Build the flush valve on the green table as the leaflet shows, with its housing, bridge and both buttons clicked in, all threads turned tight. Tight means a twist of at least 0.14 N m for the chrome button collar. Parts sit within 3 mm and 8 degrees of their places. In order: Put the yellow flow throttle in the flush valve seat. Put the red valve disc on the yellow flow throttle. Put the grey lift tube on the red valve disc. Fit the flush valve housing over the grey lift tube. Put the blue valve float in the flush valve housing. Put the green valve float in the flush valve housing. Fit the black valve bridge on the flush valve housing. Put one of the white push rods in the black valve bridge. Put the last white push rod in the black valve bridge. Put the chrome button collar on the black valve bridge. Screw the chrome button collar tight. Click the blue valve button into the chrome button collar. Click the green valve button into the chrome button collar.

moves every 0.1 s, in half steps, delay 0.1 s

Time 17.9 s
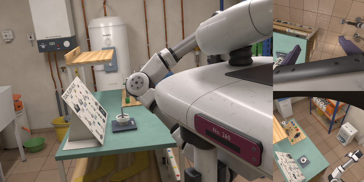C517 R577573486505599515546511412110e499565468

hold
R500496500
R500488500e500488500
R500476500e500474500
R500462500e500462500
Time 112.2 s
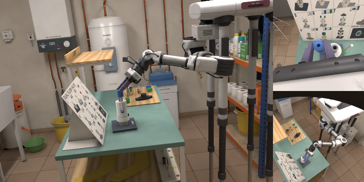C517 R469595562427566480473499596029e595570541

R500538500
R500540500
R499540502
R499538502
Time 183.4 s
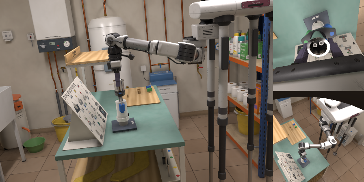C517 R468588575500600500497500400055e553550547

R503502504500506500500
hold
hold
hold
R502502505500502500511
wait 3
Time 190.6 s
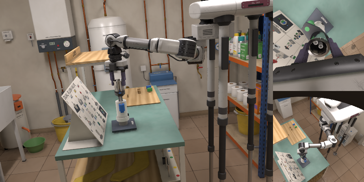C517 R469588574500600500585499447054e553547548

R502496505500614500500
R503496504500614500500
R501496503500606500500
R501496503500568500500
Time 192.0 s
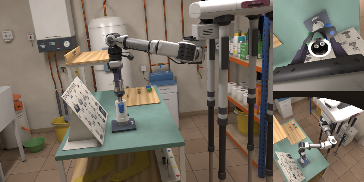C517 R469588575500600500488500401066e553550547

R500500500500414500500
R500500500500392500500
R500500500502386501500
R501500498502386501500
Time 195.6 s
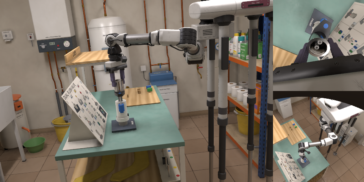C517 R468588575500600500434500425054e556535551

R502500501500586500500
R502500501500608500500e495534488
R503500504500614500500
R503498504500616500500
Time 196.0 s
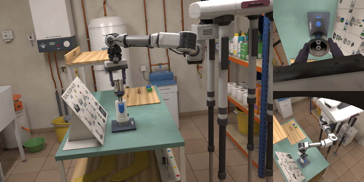C517 R468588575500600500403500475054e555539550

R502498501500616500500
R502498501500616500500
R501498503500616500500
R501498503499614502500
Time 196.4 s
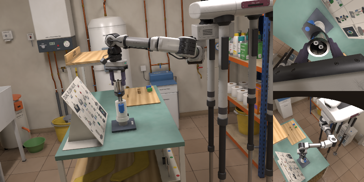C517 R469588575501600500416500553054e554544548

R501498503500614500500e500502500
R501498503500614500500
R501498503500614500500
R501498503500614500500e496510498
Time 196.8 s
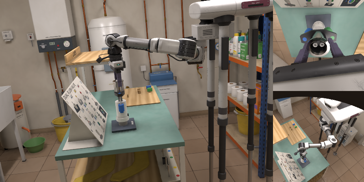C517 R469588575500600500480500598054e554546548

R501498503500614500500e501488503
R500498504500614500500
R500496504500614500500
R500498504498614499500e499494502
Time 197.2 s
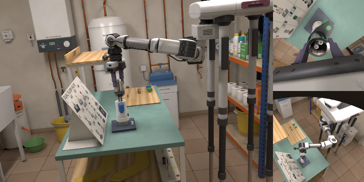C517 R469588575500600500557500582054e554547548

R501498503498614499500
R503496504500614500500
R500496504501614498500e498506499
R500496504501614498500e503484504
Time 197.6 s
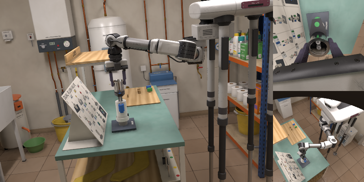C517 R469588575500600500599500516054e553548547

R503496504500614500500
R503496504500614500500
R501496503500614500500e502494501
R501496503500614500500
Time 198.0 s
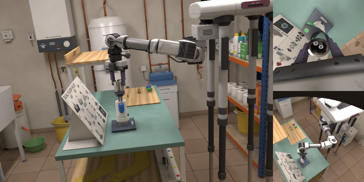C517 R469588575500600500579500439054e553548547

R503496504498614499500e500500500
R501496503498614499500
R501496503500606500500
R501496503500568500500
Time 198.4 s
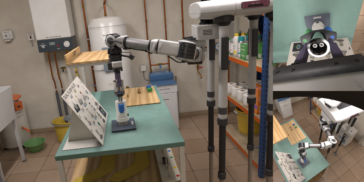C517 R468588575500600500512500401054e553548547

R503496504500528500500
hold
hold
R501496503500502500500
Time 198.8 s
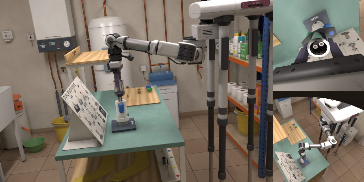C517 R469588575500600500490500400054e553550547

R501496503500502500512
hold
hold
hold
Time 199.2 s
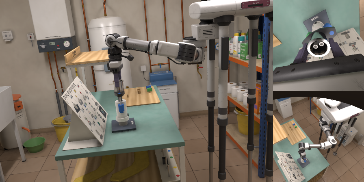C517 R469588575500600500489500401065e553550547

R500500500500492500500
R500500500500456500500
R500500500500416500500
R500500500500396500500
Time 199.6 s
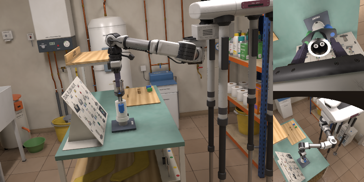C517 R469588575500600500509500400066e553549547

R500500500500392500500
R500500500502390501500
R500500500502390501500
R500500500502390501500e508470506
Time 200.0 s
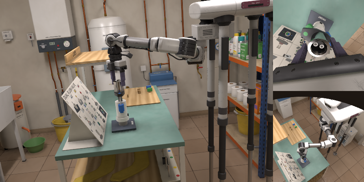C517 R469588575500600500577500436066e554545548

R500500500500390500500
R500500500500390500500
R502500501500390500500
R501500498500390500500
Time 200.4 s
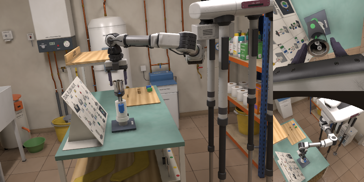C517 R469588575500600500600500509066e555539549

R501500498500392500500e504494502
R500500500501392503500
R500500500501390503500e503498499
R500498500500390500500e499506497
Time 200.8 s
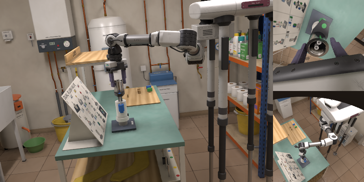C517 R469588575500600500565500576066e556536550

R500500500500390500500
R499502502500390500500e500502500
R500500500500390500500e501504498
R500500500500392500500
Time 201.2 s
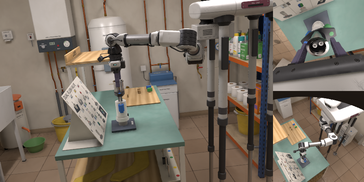C517 R469588575500600500492500600066e556536550

R500500500499390502500e501502498
R500500500499390502500
R500500500502390501500e502498501
R500498500500390500500e498506499
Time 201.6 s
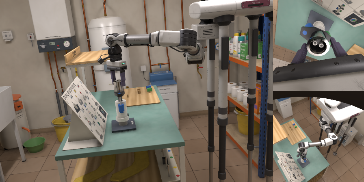C517 R469588575500600499424500565066e556536550

R502500501500390500500
R500500500500390500500e500500500
R500500500500390500500e501504498
R500500500500392500500
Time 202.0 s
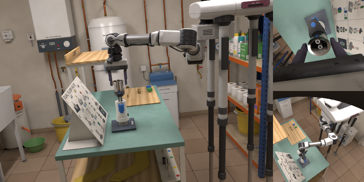C517 R469588575500600500400500492066e556536550

R500500500500398500500
R500500500500434500500
R500500500500474500500
hold
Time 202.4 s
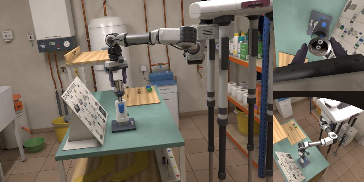C517 R469588575500600500421500439066e556533551

R500500500500500500486
R500500500
hold
hold
hold
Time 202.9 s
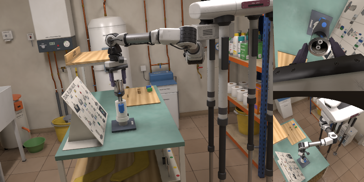C517 R468588575500600500421500438055e556533552

hold
R504500502500508500500
R504500502500542500500
R502500501500582500500
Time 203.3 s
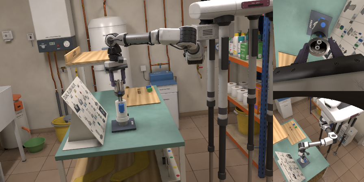C517 R468588575500600500419500442055e556533552

R501500503500604500500
R501500503500608500500e495536488
R502500501500608500500
R502500501500608500500
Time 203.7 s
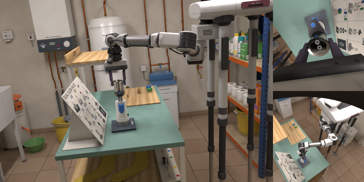C517 R468588575500600500400500509055e555539550

R501500503500608500500
R501498503500604500500
R501498503500580500500
R501498503500552500500
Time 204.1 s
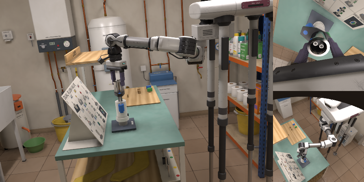C517 R469588575500600500432500573055e554544548

R501498503500536500500
R501498503500534500500
R501498503500534500500
R501498503500532500500
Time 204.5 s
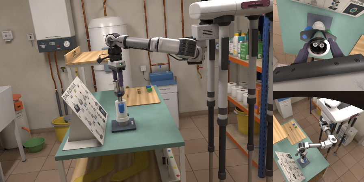C517 R469588575500600500454500589055e554546548

R501498503500532500500
R501498503500532500500
R501498503500532500500
R501498503500532500500
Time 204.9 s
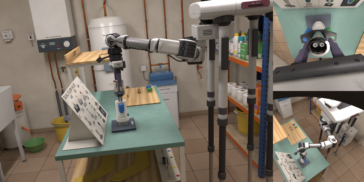C517 R469588575500600500474500597055e554547548

R501498503500526500500
R501498503500518500500
R500500500500498500500
hold
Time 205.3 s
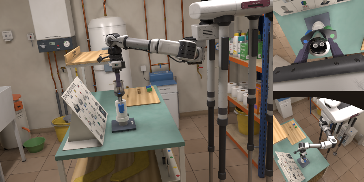C517 R469588575500600500489500599055e553548547

hold
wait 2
R502500501500498500511
hold
hold
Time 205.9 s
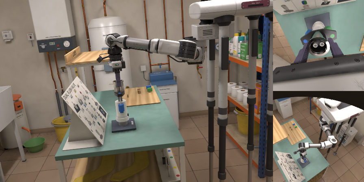C517 R469588575500600500486500599056e553548547

hold
R498498499
R498490499
R500478500
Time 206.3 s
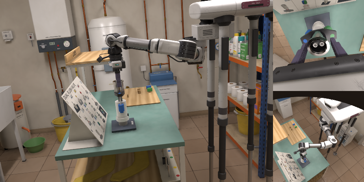C517 R469588575500600500485500599066e553548547

R500462500
R500448500500500500473
R502440510499500502500
R506442523
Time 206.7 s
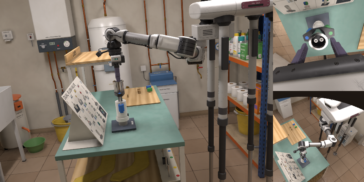C517 R469579575500600500485500599066e553544549

R513454551499500506500
R518472580499502511500
R522490600497502516500
R524504610497500519500
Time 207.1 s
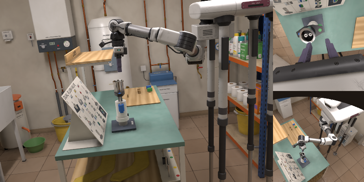C517 R472571587494600499486500599039e554539550

R526516611499500520500
R525522613499502520500
R525526613499502520500
R523528612499502520500
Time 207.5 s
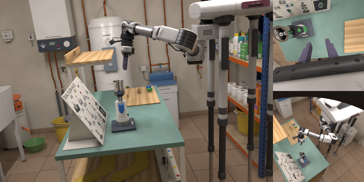C517 R477575610480598497486501599039e554536551

R525530608499502520500e457504515
R525532608499502520500e437518520
R525534608499502520500e430510530
R525534608498502521500e414514543
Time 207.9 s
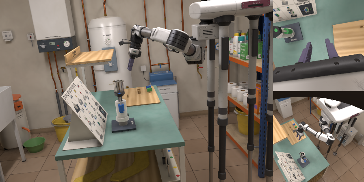C517 R482581632466594495487500599039e546536554

R525534608498502521500e410502556
R525534608499502520500e402502572
R525534608498502517500e397502587
R527536609498502517500e400494603
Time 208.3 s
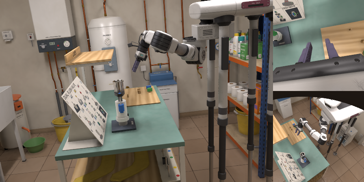C517 R488588655452588494488500599039e528537566

R527536607498502517500e412478620
R528536605500502518500
R528536605500502518500
R528536605498502517500
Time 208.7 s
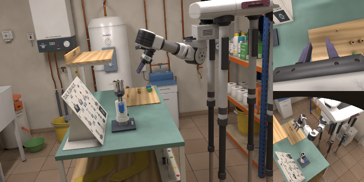C517 R493596677441581494489500599039e509534590

R529536608498504517500
R530538606498504517500
R530538606499504515500
R530540606499504515500
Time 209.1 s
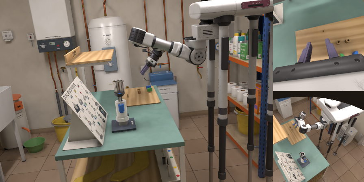C517 R499603699431572494491500600039e499532623

R529544604499502515500
R530546602497502514500e515526641
R529550599498504513500e528530634
R528554596500504513500
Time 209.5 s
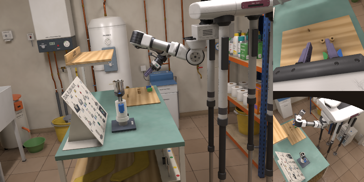C517 R505612720424564494492501600039e500538654

R523558576502502510500
R517558555501502507500
R510548529
R506534514
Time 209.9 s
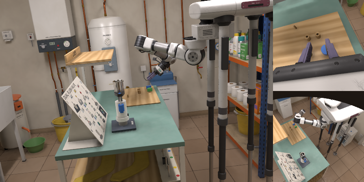C517 R510624735419559495494500600039e505548675

R501516503
R500506500
hold
hold
R500504500
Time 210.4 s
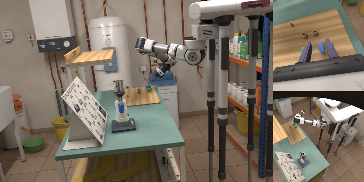C517 R510627736419559495494500600039e506551677

R499512502
R497522501499498502500
R496530500
R495536502
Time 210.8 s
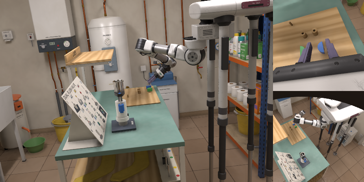C517 R509630736419558494493500600039e506553678

R493534501
R494526499
R496516500
hold
